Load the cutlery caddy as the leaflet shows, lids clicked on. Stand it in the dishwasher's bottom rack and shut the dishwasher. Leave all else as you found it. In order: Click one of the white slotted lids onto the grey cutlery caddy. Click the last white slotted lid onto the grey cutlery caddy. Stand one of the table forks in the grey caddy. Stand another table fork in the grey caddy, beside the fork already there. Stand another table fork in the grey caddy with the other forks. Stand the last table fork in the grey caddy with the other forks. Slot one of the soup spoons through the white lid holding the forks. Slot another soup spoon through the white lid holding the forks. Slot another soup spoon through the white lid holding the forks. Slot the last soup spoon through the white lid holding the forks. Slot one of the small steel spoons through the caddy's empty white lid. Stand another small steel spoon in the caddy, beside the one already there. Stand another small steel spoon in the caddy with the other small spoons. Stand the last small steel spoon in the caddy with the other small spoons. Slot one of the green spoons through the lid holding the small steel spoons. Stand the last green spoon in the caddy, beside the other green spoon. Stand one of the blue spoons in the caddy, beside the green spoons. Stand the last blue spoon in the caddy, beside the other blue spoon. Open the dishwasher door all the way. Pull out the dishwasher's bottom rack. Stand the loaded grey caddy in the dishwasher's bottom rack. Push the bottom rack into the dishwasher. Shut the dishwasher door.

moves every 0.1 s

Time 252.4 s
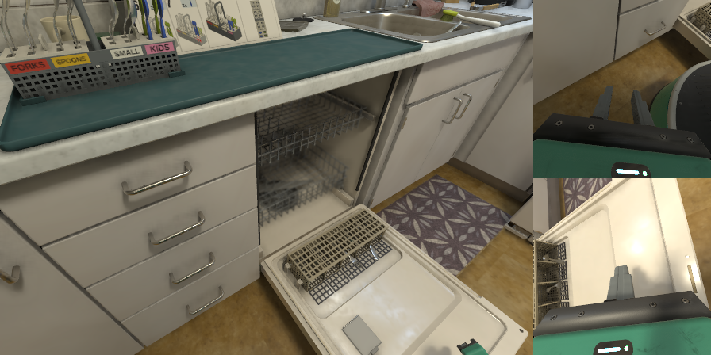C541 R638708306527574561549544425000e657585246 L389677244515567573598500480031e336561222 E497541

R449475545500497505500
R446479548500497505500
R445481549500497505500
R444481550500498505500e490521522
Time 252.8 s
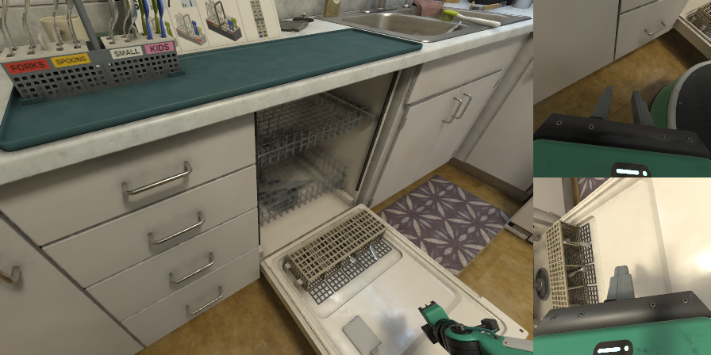C541 R615699326519576562549547426000e655589251 L389677244515567573598500480031e336561222 E497541

R443481550500498505500
R445481549500497505500
R444481549501497505500
R444481549501497505500
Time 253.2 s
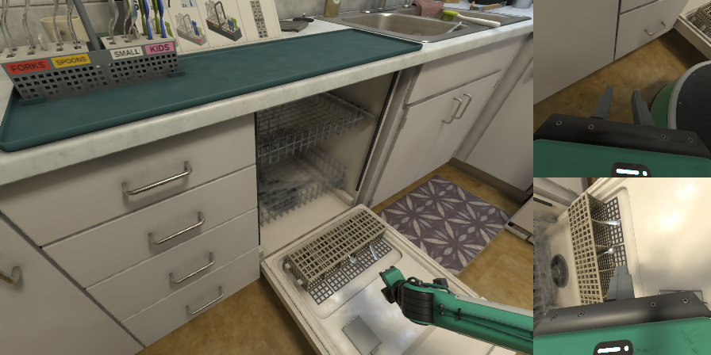C541 R591692347512577562548551428000e649600262 L389677244515567573598500480031e336562222 E497541

R444480549500498505500
R445480549500498504500
R445481549500497504500
R444480549500497505500
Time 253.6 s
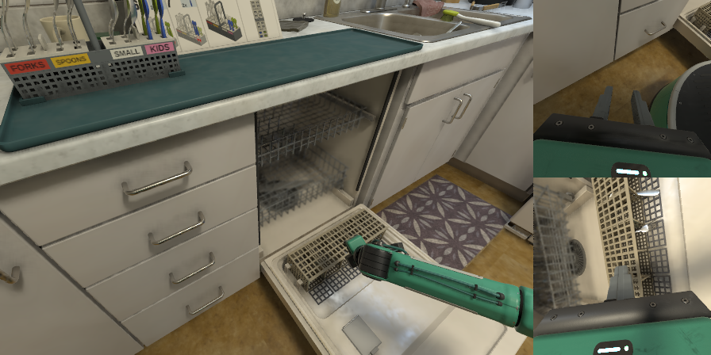C541 R567684368504578562547553430000e636611279 L389677244515567573598500480031e336562221 E497541

R445480548500498505500e463512544
R445481548500498505500
R448483548500498505500
R452485548500498504500
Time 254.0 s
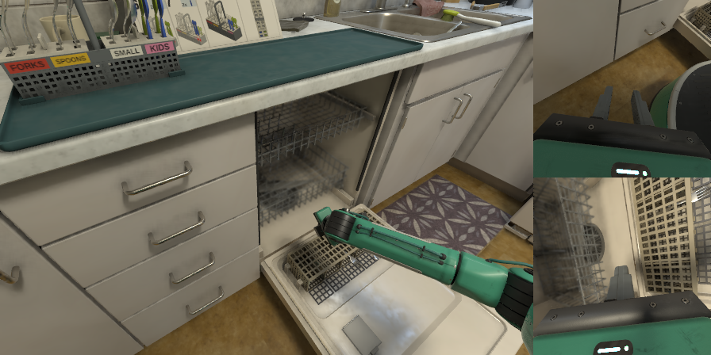C541 R544676389497579562545556431000e620615297 L389677244515567573598500480031e336561221 E497541

R455488548500498503500
R459492547500498503500
R463496548
R467498547500499502500
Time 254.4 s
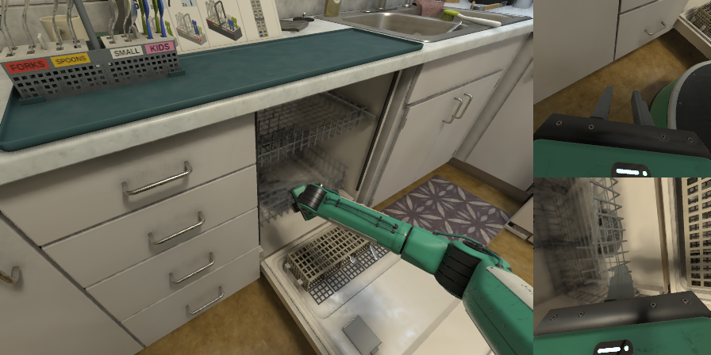C541 R527674410493579561545557431000e599615311 L389677244515567573598500480031e336561221 E497541

R470500545
R473500542500499501500
R480500531
R488500520
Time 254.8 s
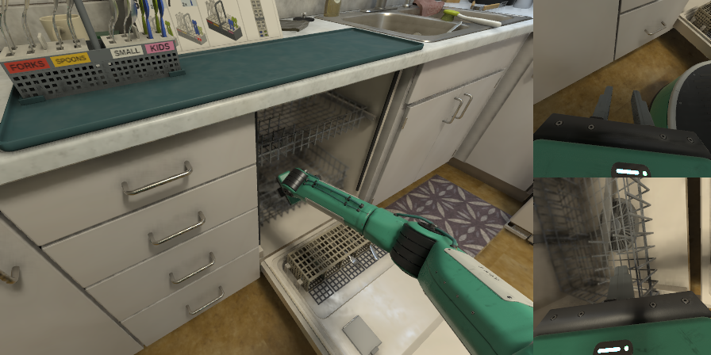C541 R516674426491579560545557432000e579612321 L389677243515567573598500480031e337561221 E497541

R496500509
hold
hold
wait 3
R501499500
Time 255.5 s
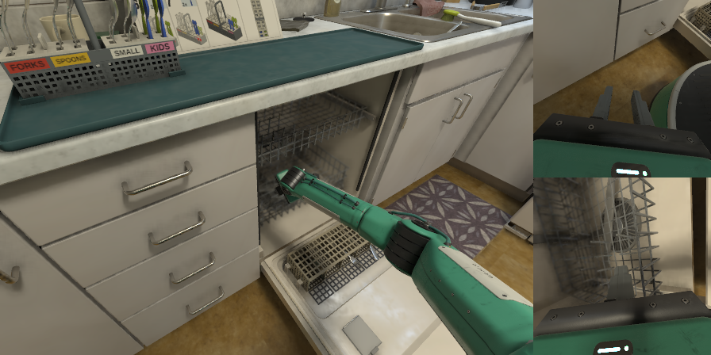C541 R515674427491579561545557432000e576611322 L389677243515567573598500480031e337561221 E497541

R502499500
hold
hold
hold
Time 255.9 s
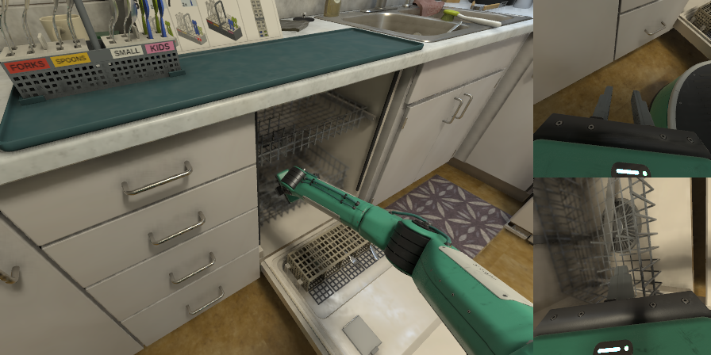C541 R516674427491579561545557432000e576611322 L389677244515567573598500480031e336561221 E497541

R498502503
R496506506
R493511510
R493516511
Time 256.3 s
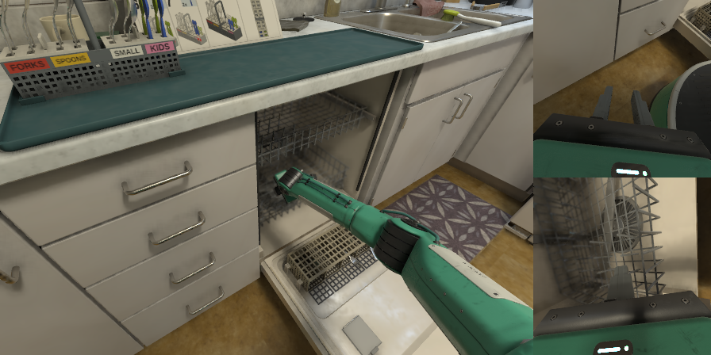C541 R513678431491579561545557432000e570611323 L389677244515567573598500480031e336561221 E497541

R495520508
R498523503
R501524499
R502522497
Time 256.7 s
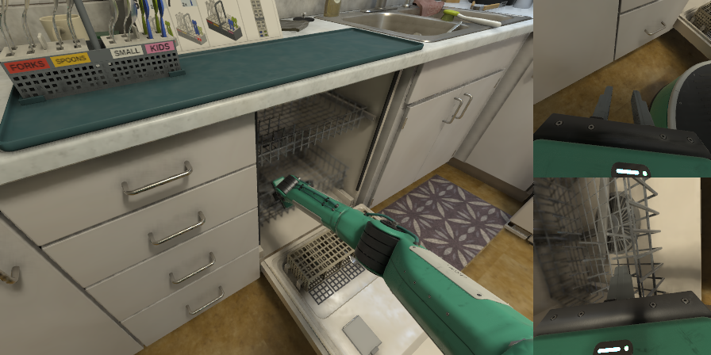C541 R513689432491579561545557432000e560612323 L390677243515567573598500480031e337561221 E497541

R505514492
R510508485499500500500
R514505481
R516503478
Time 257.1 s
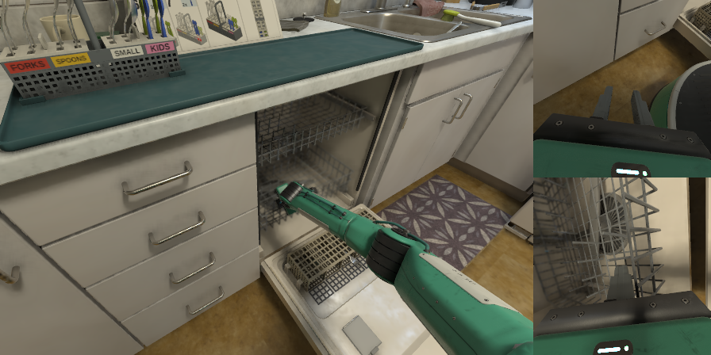C541 R516691426491580560545557431000e567616320 L389677244515567573598500480031e337561221 E497541

R519501472500500499500e542509488
R523501466499500499500
R526500462
R527500459498500499500
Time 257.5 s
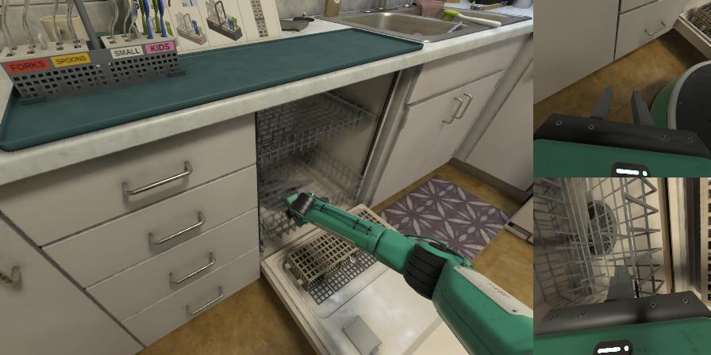C541 R526691412492580559546556430000e586620314 L389677244515567573598500480031e336561221 E497541

R528500458
R528500458499500499500
R529501458499500499500
R529501458498500499500
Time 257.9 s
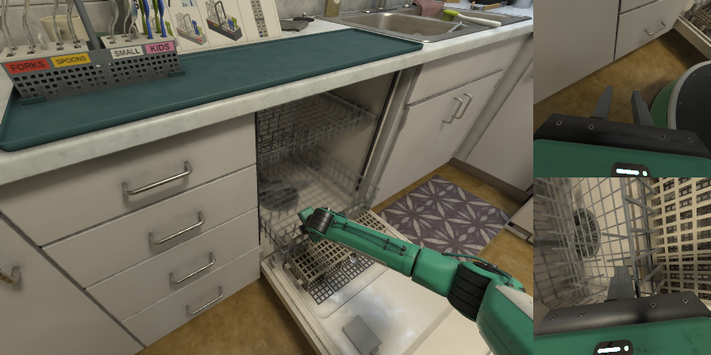C541 R537691395494582557546553429000e604622304 L389677244515567573598500480031e336561221 E497541

R528501458
R528500458499500499500
R528500458498500499500
R528500458
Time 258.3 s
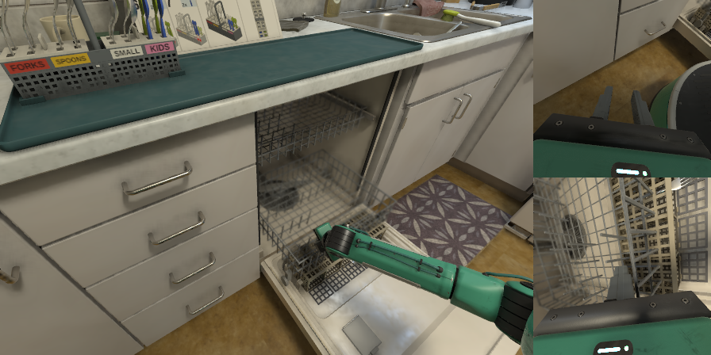C541 R548691377495583555547551428000e619620293 L389677244515567573598500480031e336561221 E497541

R528501458499500499500
R529501458499499499500
R528501458498500499500e530484475
R528500458498500499500
